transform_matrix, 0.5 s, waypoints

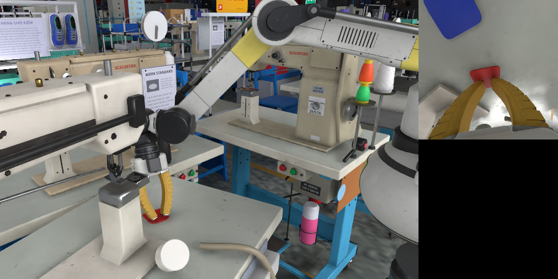R 540 398 799, -33 8 -94, -25 -97 0, 15. Camera -91 836 1308, 66 -66 -36, -71 -71 0
matrix: 0.912 -0.246 -0.327 0.540 -0.231 -0.969 0.084 0.398 -0.338 -0.001 -0.941 0.799; gripper: 0.015

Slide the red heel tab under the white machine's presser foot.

matrix: 0.642 -0.730 -0.234 0.561 -0.686 -0.684 0.250 0.293 -0.342 0.000 -0.940 0.795; gripper: 0.014
